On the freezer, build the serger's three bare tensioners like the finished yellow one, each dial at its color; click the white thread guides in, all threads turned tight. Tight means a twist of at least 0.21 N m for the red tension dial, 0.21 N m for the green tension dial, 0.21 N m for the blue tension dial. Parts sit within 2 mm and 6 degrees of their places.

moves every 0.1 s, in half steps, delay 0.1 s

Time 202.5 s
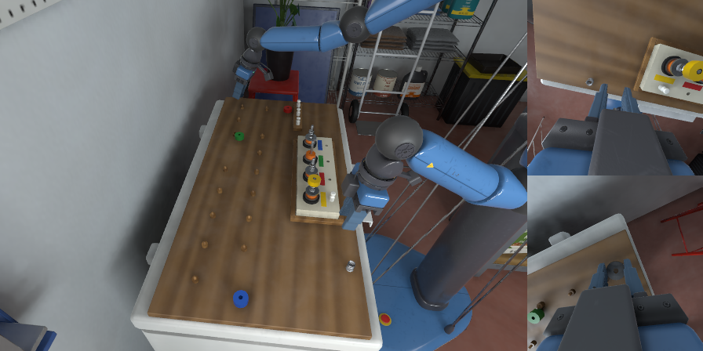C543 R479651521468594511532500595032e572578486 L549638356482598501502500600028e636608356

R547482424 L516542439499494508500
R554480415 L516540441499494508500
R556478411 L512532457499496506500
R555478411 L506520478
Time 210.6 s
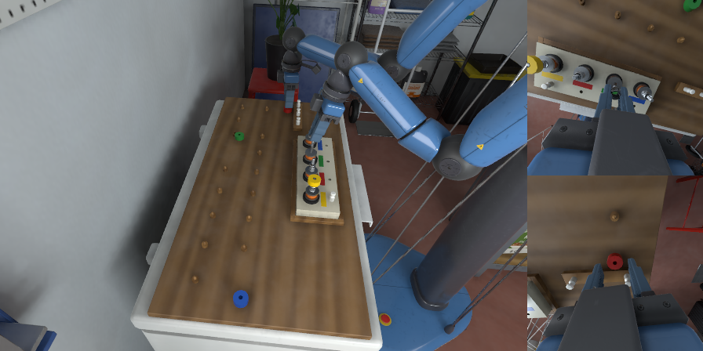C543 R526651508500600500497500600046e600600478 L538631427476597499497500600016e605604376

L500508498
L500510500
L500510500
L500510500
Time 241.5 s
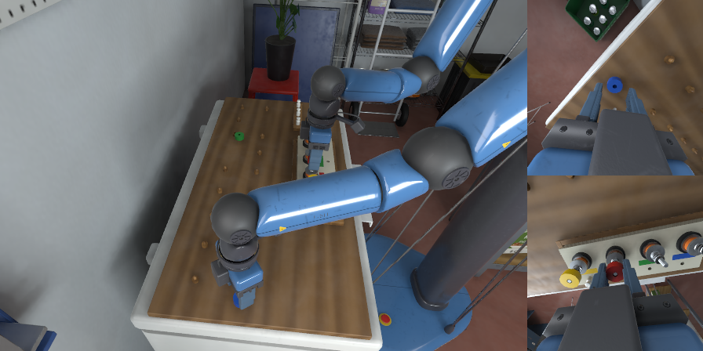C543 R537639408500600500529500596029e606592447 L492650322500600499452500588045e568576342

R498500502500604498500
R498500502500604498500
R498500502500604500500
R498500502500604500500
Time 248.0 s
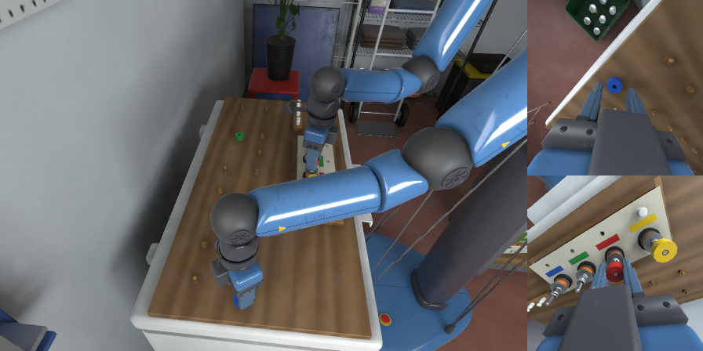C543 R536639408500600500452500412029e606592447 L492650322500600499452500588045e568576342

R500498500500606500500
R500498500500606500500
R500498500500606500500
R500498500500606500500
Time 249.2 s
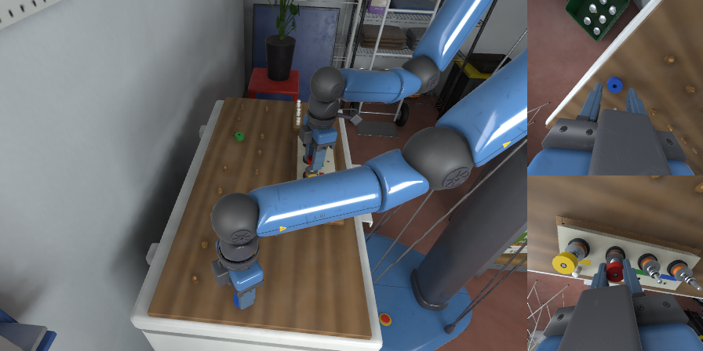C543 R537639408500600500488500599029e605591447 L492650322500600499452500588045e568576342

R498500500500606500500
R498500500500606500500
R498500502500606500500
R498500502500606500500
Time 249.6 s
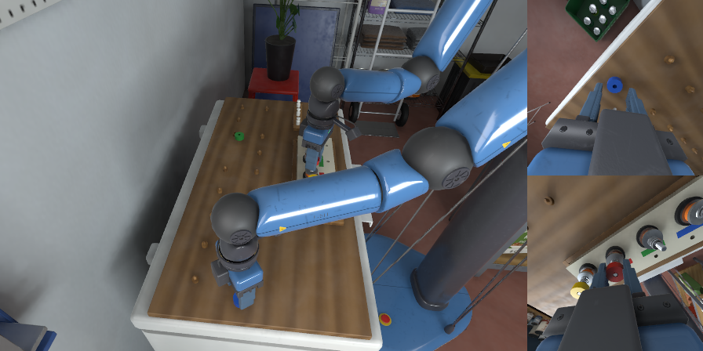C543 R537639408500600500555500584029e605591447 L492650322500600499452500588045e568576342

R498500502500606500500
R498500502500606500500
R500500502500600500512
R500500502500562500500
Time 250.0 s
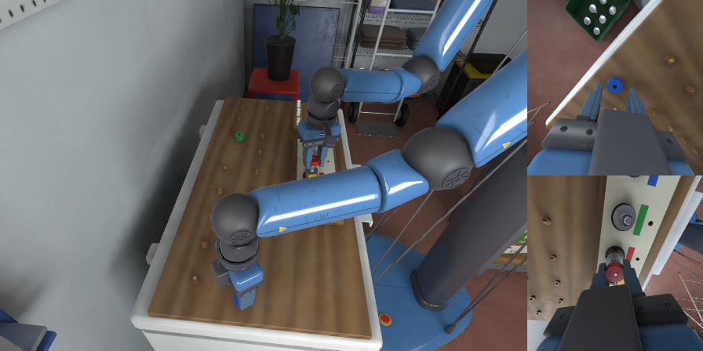C543 R537639408500600500598500519029e605591447 L492650322500600499452500588045e568576342

R500500502500522500500
hold
hold
hold
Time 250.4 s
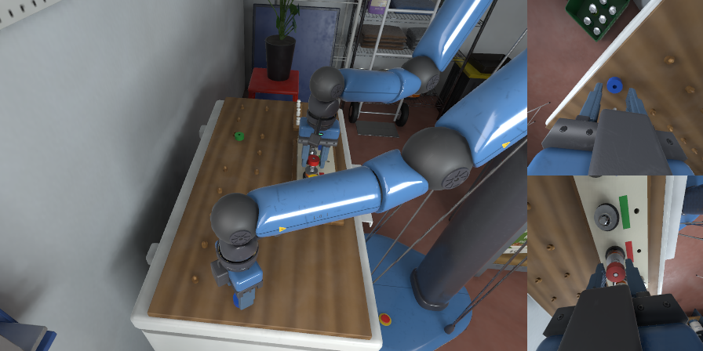C543 R536639408500600500600500490041e605592447 L492650322500600499452500588045e568576342

R500500500500492500500
R502500500500456500500
R502498500500418500500
R500498500500400500500
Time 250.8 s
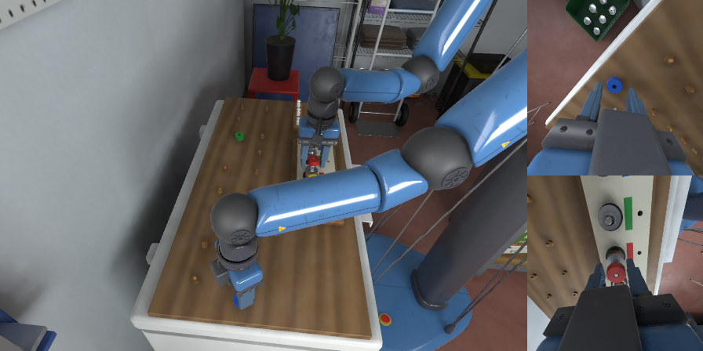C543 R536639408500600500600500505041e605592447 L491650322500600499452500588045e568576342

R500500500500404500500
R500500500500440500500
R500500500500478500500
hold
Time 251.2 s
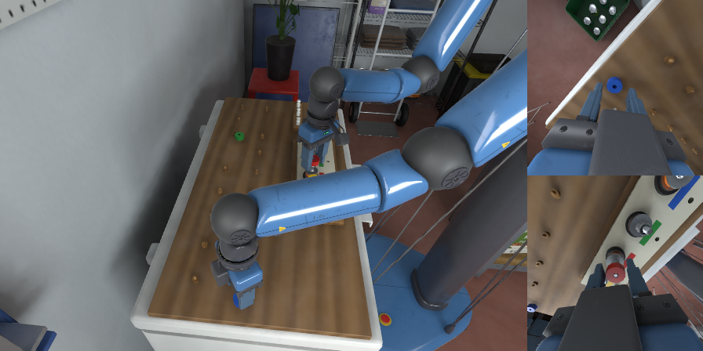C543 R536639408500600500578500563041e605591447 L492650322500600499452500588045e568576342

R502498500500500500480
hold
R500500500
hold
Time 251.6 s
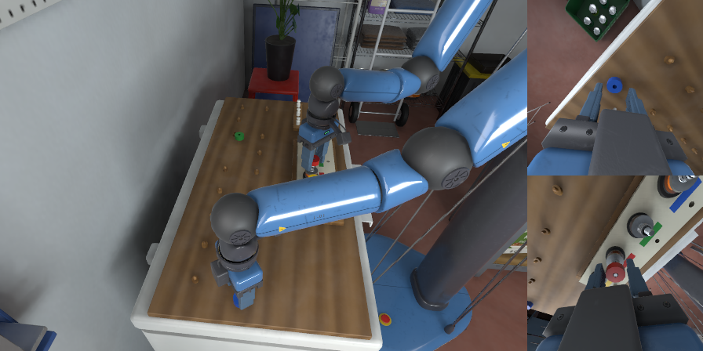C543 R536639408500600500577500564038e605591447 L492650322500600499452500588045e568576342

hold
hold
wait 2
R500500500500534500500
R500500500500568500500
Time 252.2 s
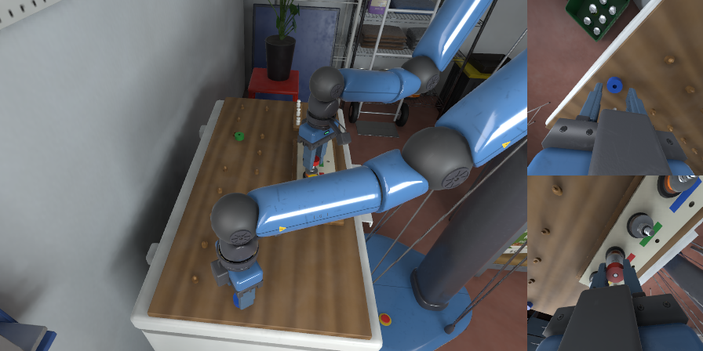C543 R536639408500600500577500564029e605591447 L492650322500600499452500588045e568576342

R500500500500578500500
R500500500500576500500
R500500500500564500500
R500500500500552500500
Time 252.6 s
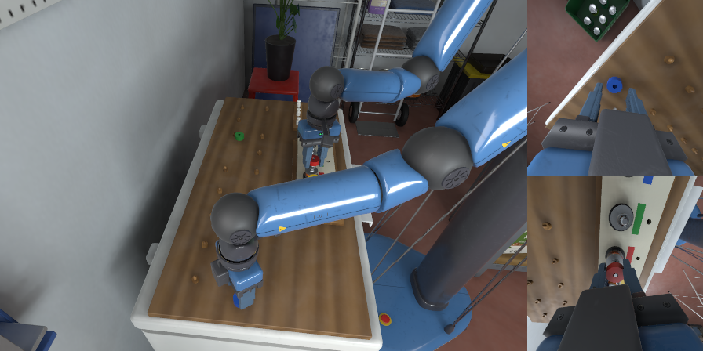C543 R537639408500600500599500516029e605592447 L492650322500600499452500588045e568576342

R500500500500546500500
R500500500500544500500
R500500500500544500500
R500500500500542500500
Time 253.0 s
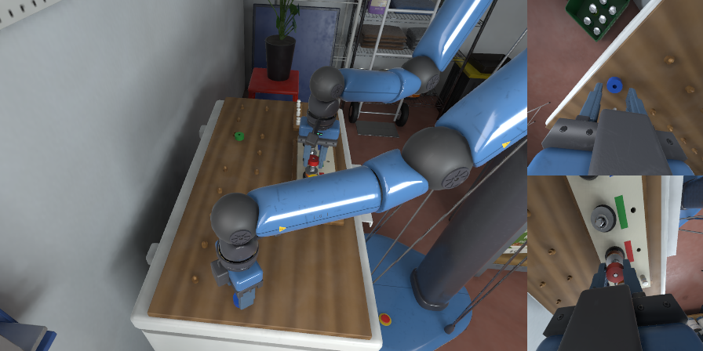C543 R537639408500600500598500480029e606592447 L492650322500600499452500588045e568576342

R500500500500528500500
hold
R500500500500498500500
hold
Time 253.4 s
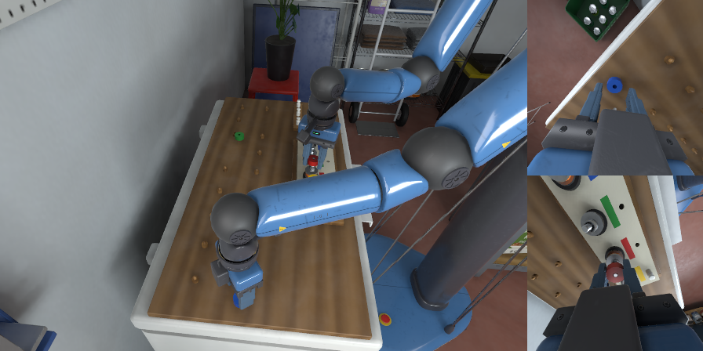C543 R537639408500600500593500462029e606592447 L492650322500600499452500588045e568576342

hold
hold
hold
R500500500500498500515
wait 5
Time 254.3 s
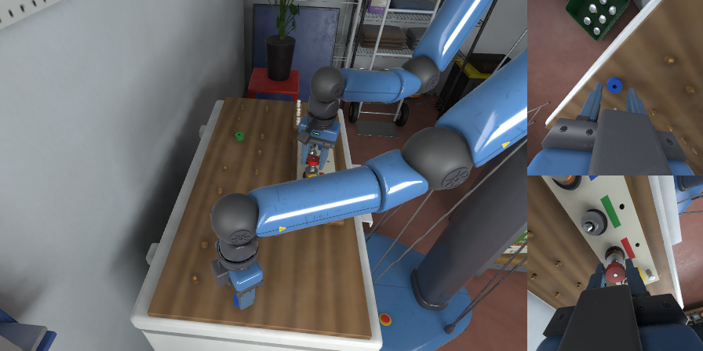C543 R537639408500600500593500463044e606592447 L492650322500600499452500588045e568576342

hold
hold
R500496500500454500500
R500496500500408500500
R500496500500392500500
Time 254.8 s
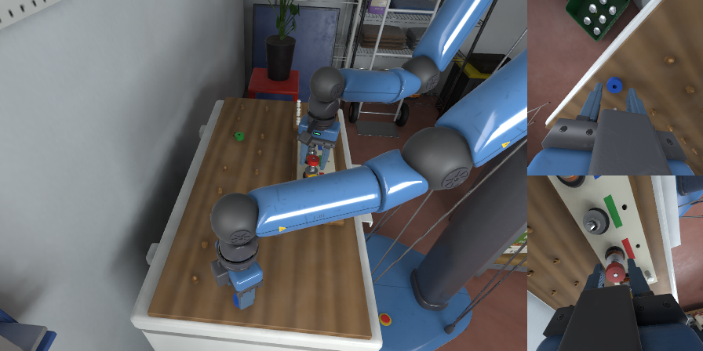C543 R536639408500600500597500476044e606592447 L492650322500600499452500588045e568576342

R502490500500400500500
R500466502500438500500
R497446506500476500500
R484452517502490502500
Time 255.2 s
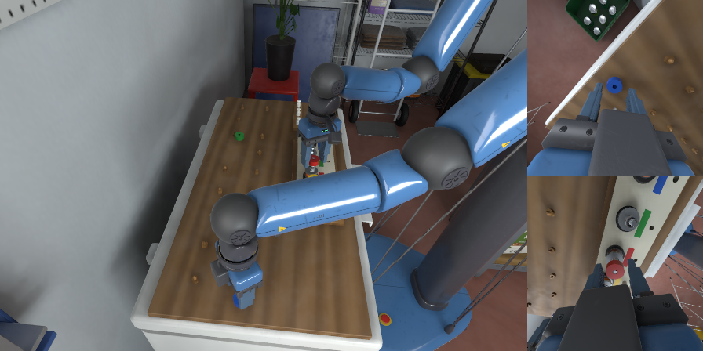C543 R536634409500600500590500543044e604591446 L491650322500600499452500588045e568576342

R469472533506488503500
R449494554510478505500
R433512570511472507500
R425524577511468507500
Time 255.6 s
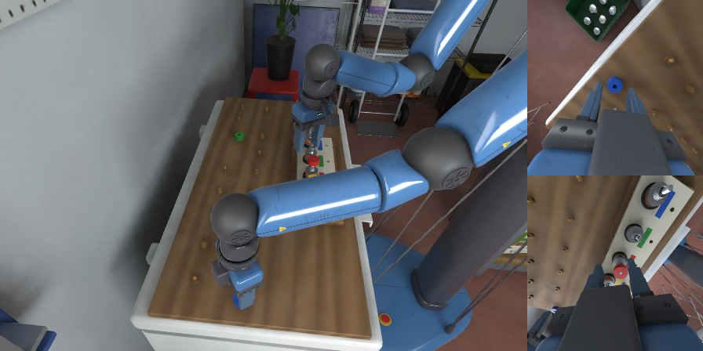C543 R530629415498600504585500552044e601590447 L492650322500600499452500588045e568576342

R422528581511466509500
R422528581511466511500
R422530579511468513500
R420530579509468513500
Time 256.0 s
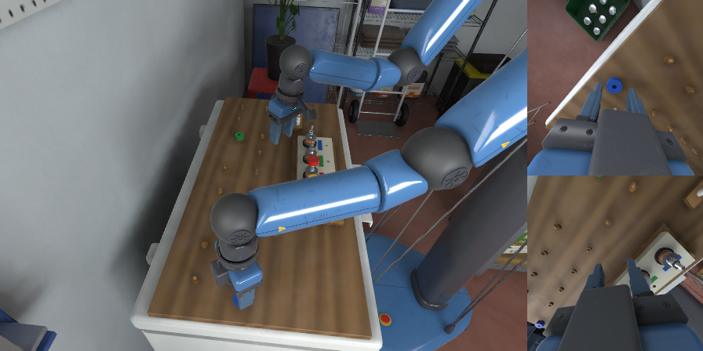C543 R513635433490599510570500572044e594587450 L491650322500600499452500588045e568576342

R420528579509466513500
R421528577509466515500
R423532575507468515500
R429534568507470513500
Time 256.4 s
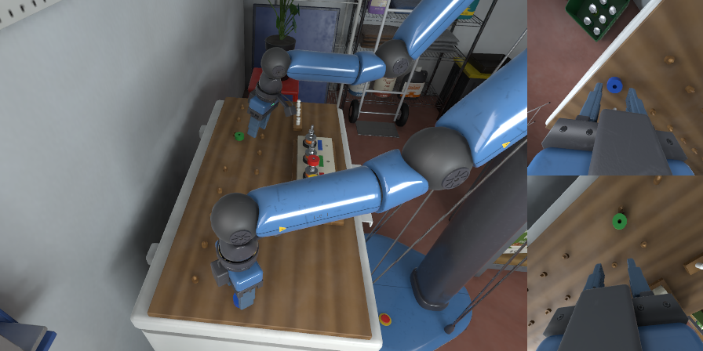C543 R493642452476596512547500588044e585583457 L491650322500600499452500588045e568576342

R441534557505474513500
R460528537503484508500
R480518518501492506500
R493508505
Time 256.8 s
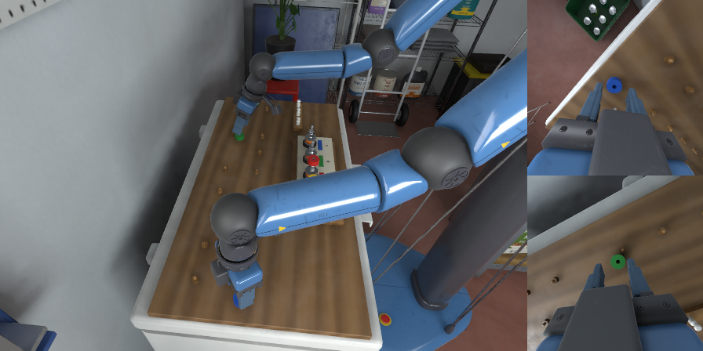C543 R483649462469594511533500595044e580579460 L491650323500600499452500588045e568576342

hold
hold
R502508500
R502518500
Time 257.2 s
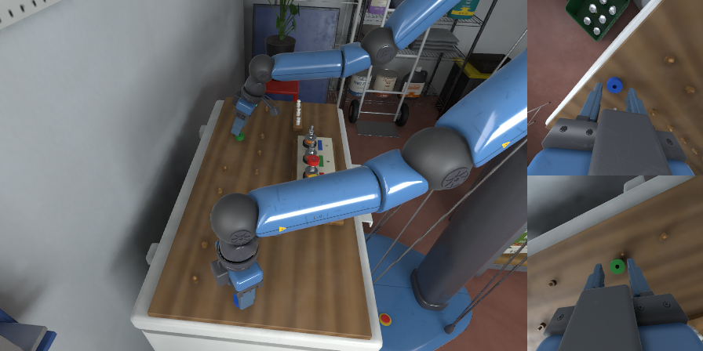C543 R482650463467594511531500595044e579579461 L492650322500600499452500588045e568576342

R504526500
R504530500
R504526500
R502520500
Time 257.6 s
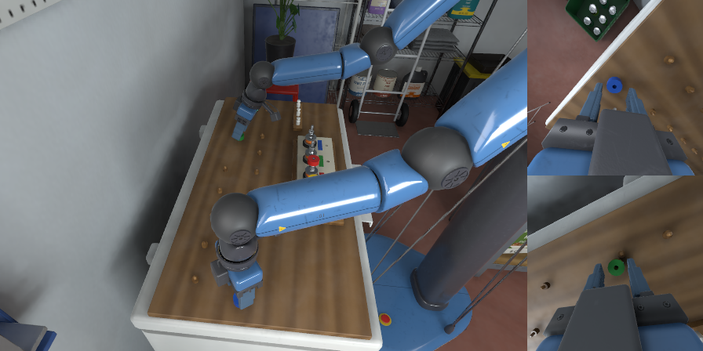C543 R483655463467594511531500595044e579578461 L491650322500600499452500588045e568576342

R500512500
R500506500
R500504500
hold
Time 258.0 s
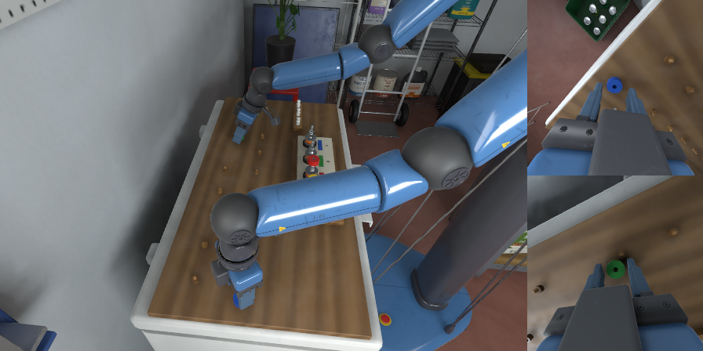C543 R483658463467594511531500595044e578577461 L491650322500600499452500588045e568576342

hold
R502498500500500500481
hold
hold
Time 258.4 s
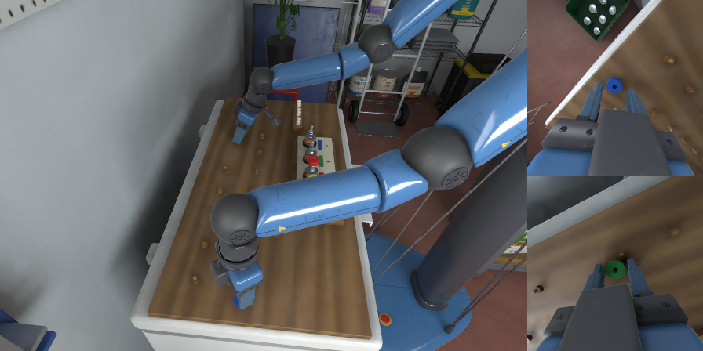C543 R483659463467594511531500595043e577577461 L491650322500600499452500588045e568576342

hold
hold
hold
R500500500500500500493
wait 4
R498500500
hold
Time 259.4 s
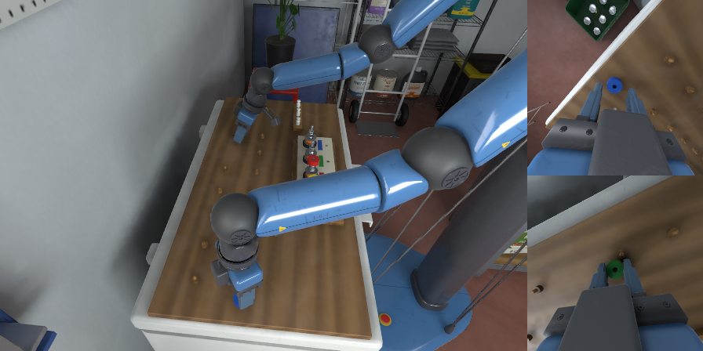C543 R483659463467594511531500595031e577577461 L492650322500600499452500588045e568576342

hold
hold
R504482496
R515464491
R536454477
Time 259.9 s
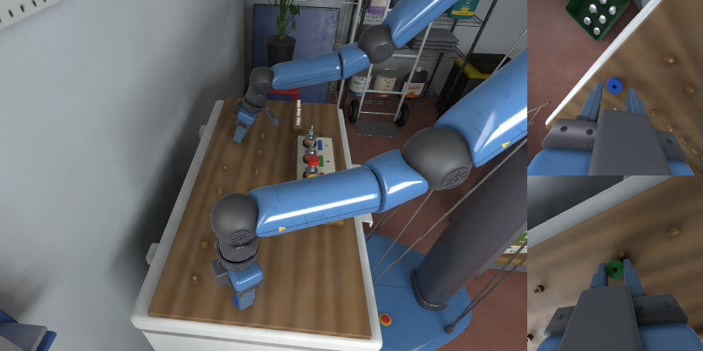C543 R483656463467594511531500595031e581580460 L491650322500600499452500588045e568576342

R558450463
R575450453
R583454447
R588456444
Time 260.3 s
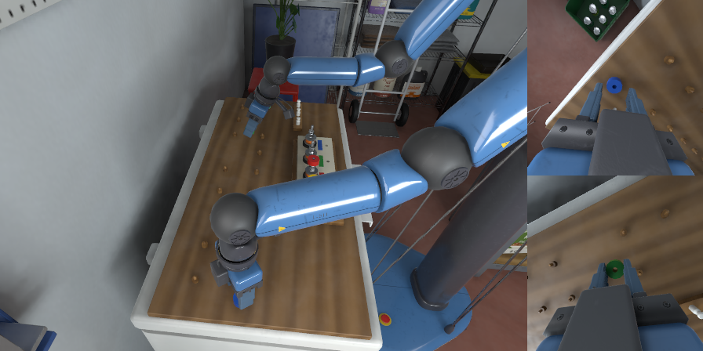C543 R494647456467594511531500595031e593587459 L491650322500600499452500588045e568576342

R588456444
R588458444
R588460444500502498500
R588464444
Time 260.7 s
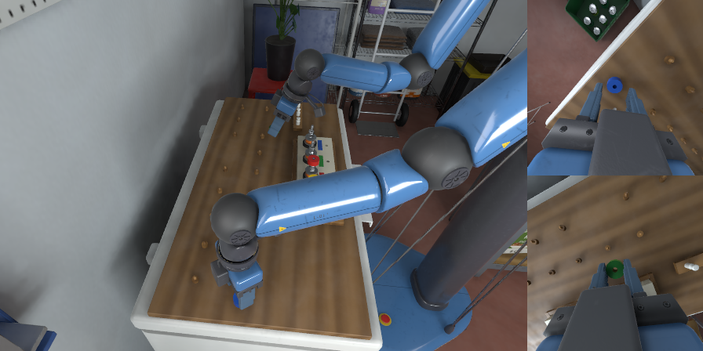C543 R513637444467594511531500595031e609594457 L492650322500600499452500588045e568576342

R585470446
R577482451
R564490458
R543498472
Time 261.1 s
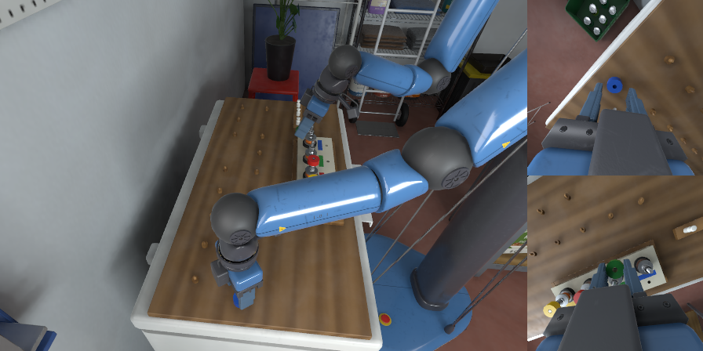C543 R533630431467594511532500595031e623597457 L492650322500600499452500588045e568576342

R521504486
R509504495
R502502498498500500500
hold
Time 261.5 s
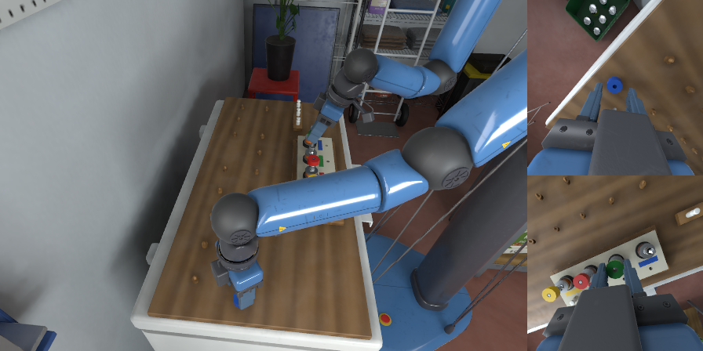C543 R538630428468594511532500595031e625597458 L491650322500600499452500588045e568576342

hold
hold
R500502498
R502506498
R502508498
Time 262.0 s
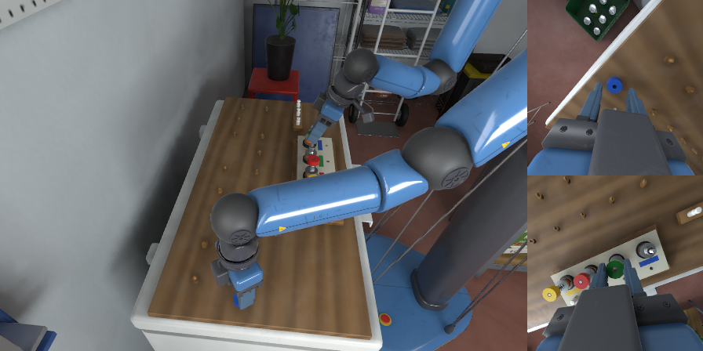C543 R538631428468594511532500595031e625597458 L492650322500600499452500588045e568576342

R500510500
R500510500
R500512500
R500514500
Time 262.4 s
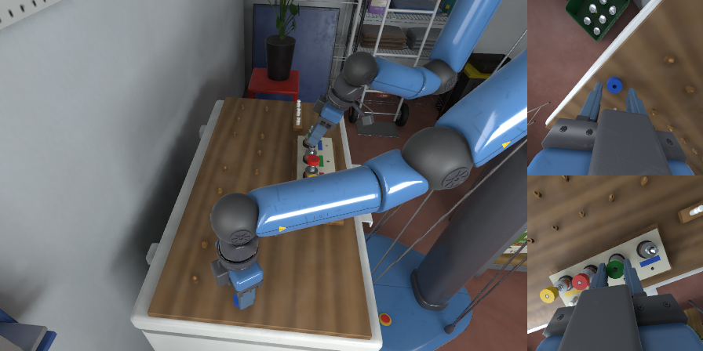C543 R538633428468594511532500595031e625598458 L492650322500600499452500588045e568576342

R500510500
R500508500
R500508500
R500506500
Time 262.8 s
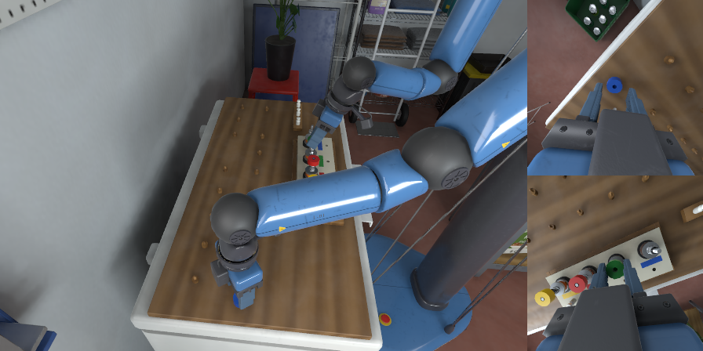C543 R538635428468594511532500595031e626598458 L491650322500600499452500588045e568576342

hold
R500502500500500500504
hold
hold
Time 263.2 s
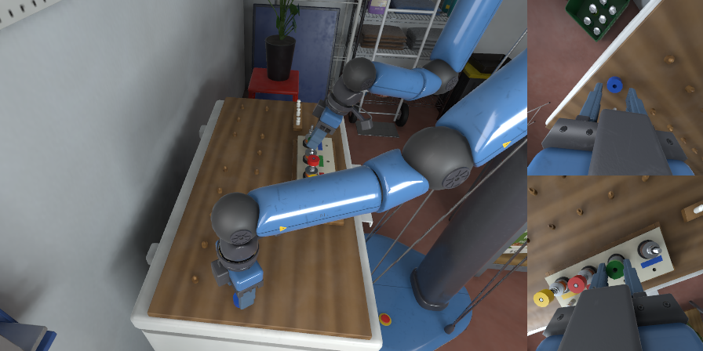C543 R538636428467594511532500595031e626598458 L492650322500600499452500588045e568576342

hold
hold
R500502500500500500510
hold
hold
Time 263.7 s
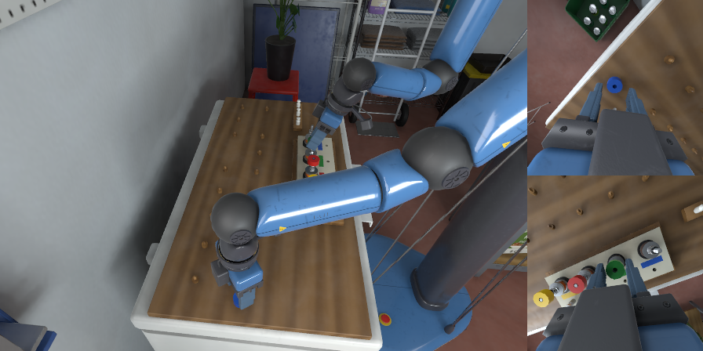C543 R538636428467594511532500595041e626598458 L492650322500600499452500588045e568576342

R500500500
R500502500499500494500
R500504500494500481500
R500504500490500473500
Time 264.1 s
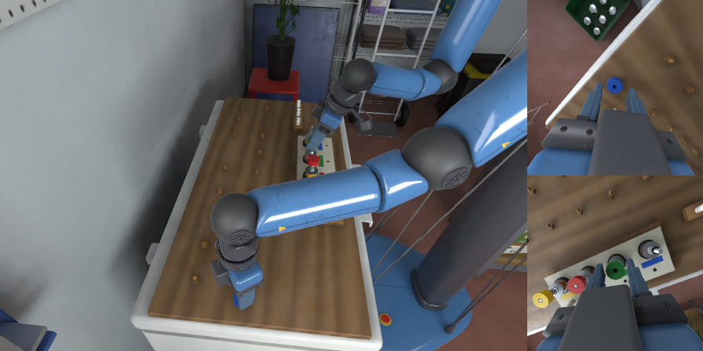C543 R538636428469595510532500595041e625598458 L492650322500600499452500588045e568576342

R500504500491500471500
R500506500491500471500
R502504500491500471500
R502502500494478477500
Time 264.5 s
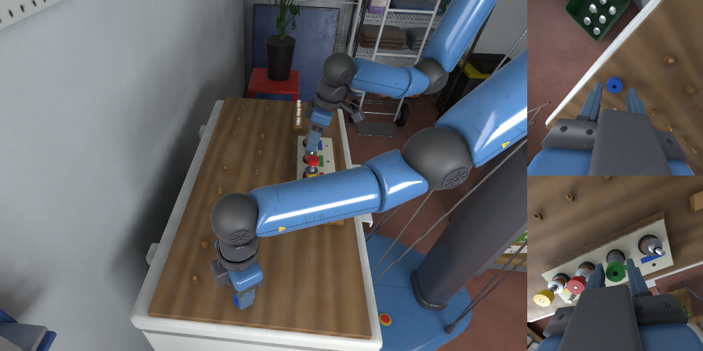C543 R538638428490599503532500595041e616596455 L491650322500600499452500588045e568576342

R502500500497438490500
R502498500500412498500
R502498500500404500500
R500500500500402500500
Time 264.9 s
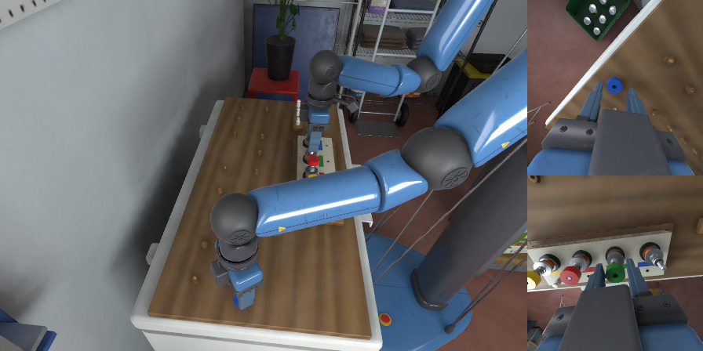C543 R538638428500600500493500600041e612595455 L491650322500600499452500588045e568576342

R500500500500402500500
R500500500500402500500
R500500500500402500500
R500500500500404502500
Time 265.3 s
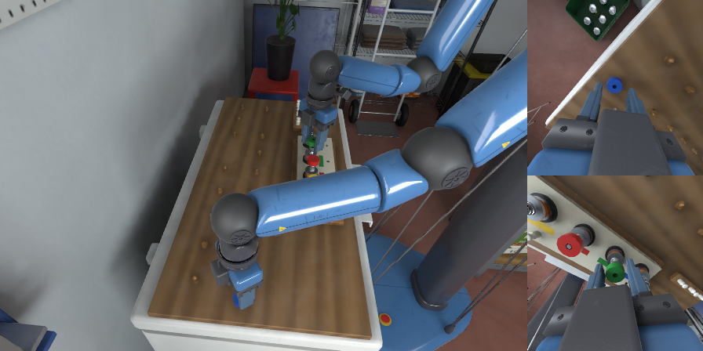C543 R538638428500600500428501569041e611595455 L492650322500600499452500588045e568576342

R500498500500404502500
R502498500500424500500
R500500500500464500500
hold
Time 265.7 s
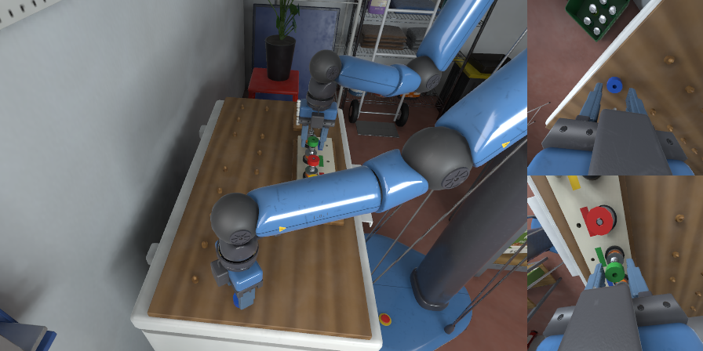C543 R538638428500600500400500509041e612595455 L492650322500600499452500588045e568576342

R500500500
R502498500500500500480
hold
R500500500
hold
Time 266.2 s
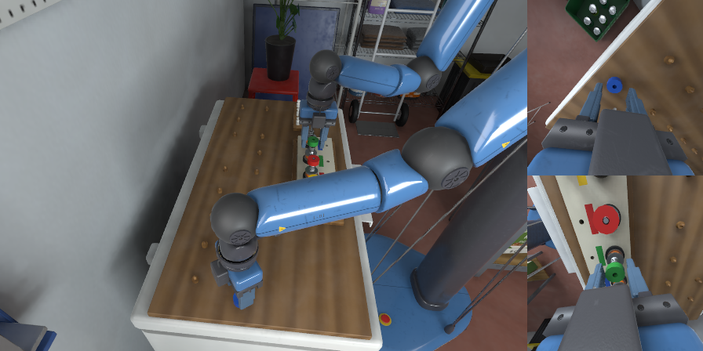C543 R538638428500600500400500505041e612595455 L492650322500600499452500588045e568576342

hold
hold
hold
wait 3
R498500500500544500500
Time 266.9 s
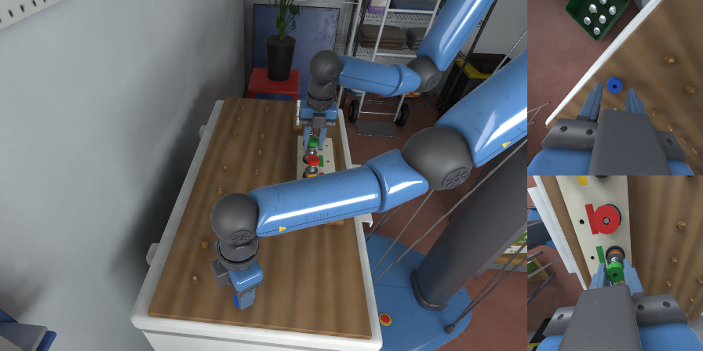C543 R538638428500600500400500505030e612595455 L492650322500600499452500588045e568576342

R498500500500590500500
R498500500500604500500
R498500500500606500500
R500500500500606500500
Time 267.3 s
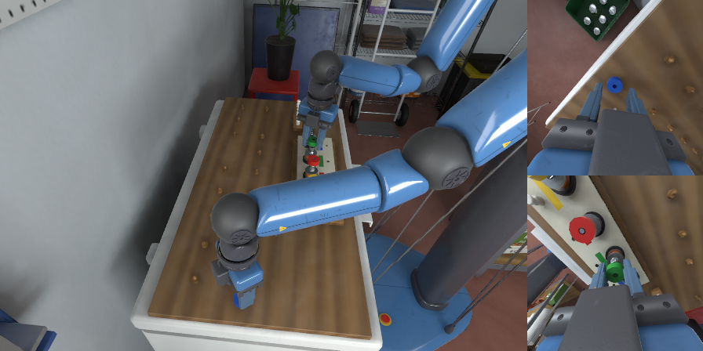C543 R538638428500600500416500554030e612595455 L492650322500600499452500588045e568576342

R500500500500606500500
R500500500500606500500
R500500500500606500500
R500500500500606498500
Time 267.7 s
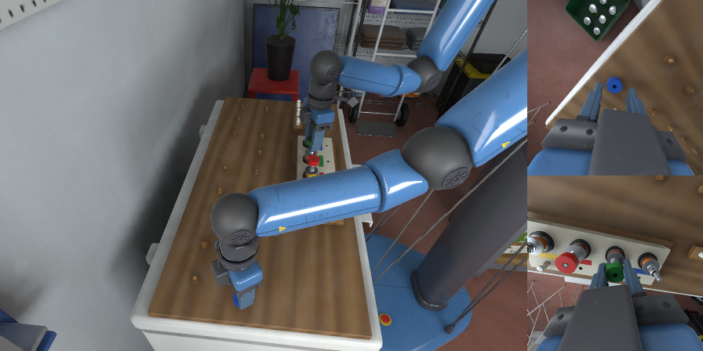C543 R538638428500600500480500598030e612595455 L492650322500600499452500588045e568576342

R500500500500606498500
R498500500500606500500
R498500500500606500500
R498500500500606500500
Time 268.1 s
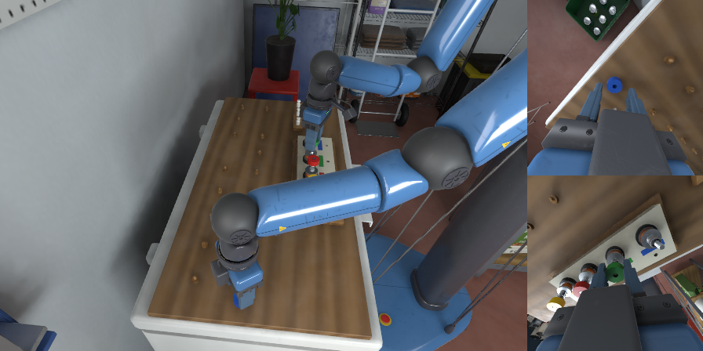C543 R538638428500600500557500582030e612595455 L492650322500600499452500588045e568576342

R500500500500606500500
R500502500500606500500
R498502500500606500500
R498502500500606500500
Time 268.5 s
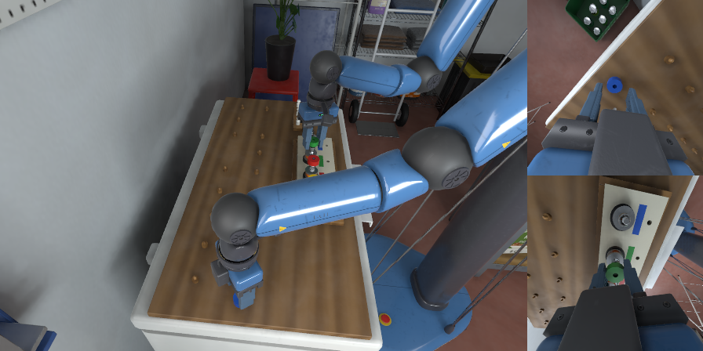C543 R538638428500600500600500506030e612595455 L492650322500600499452500588045e568576342

R498502500500606500500
R498502500500606500500
R498502500500598500511
R498502500500562500500
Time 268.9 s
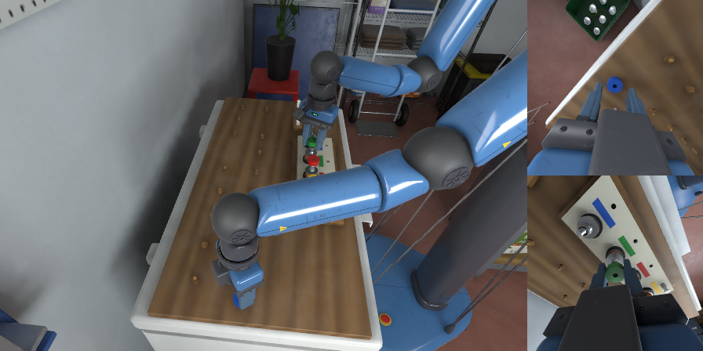C543 R538638428500600500574500433030e612595455 L492650322500600499452500588045e568576342

hold
hold
hold
hold
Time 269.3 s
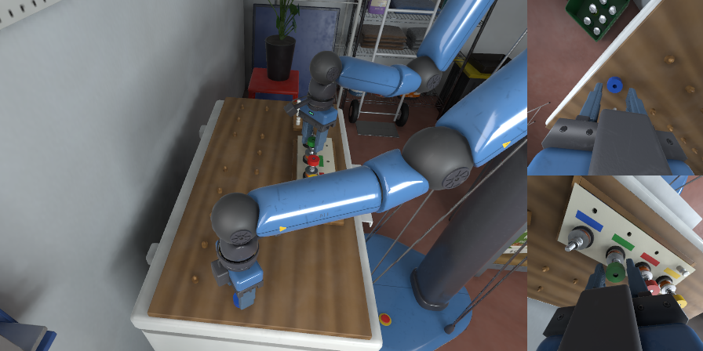C543 R538638428500600500561500421041e612595455 L492650322500600499452500588045e568576342

R502498500500492500500
R502498500500454500500
R502500500500412500500
R502500500500394500500
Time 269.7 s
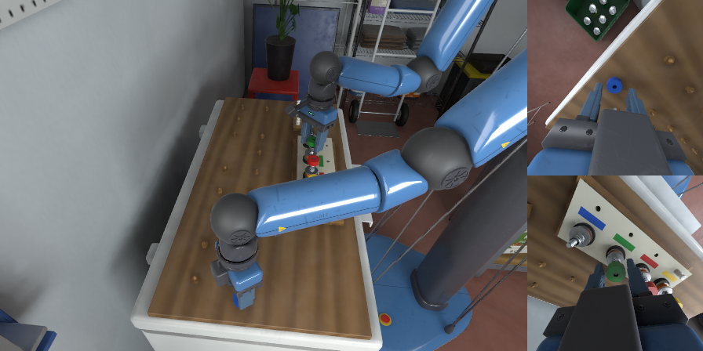C543 R538638428500600500578500438041e612595455 L492650322500600499452500588045e568576342

R500500500500390500500
R500500500500390500500
R500500500500390500500
R500498500500390500500
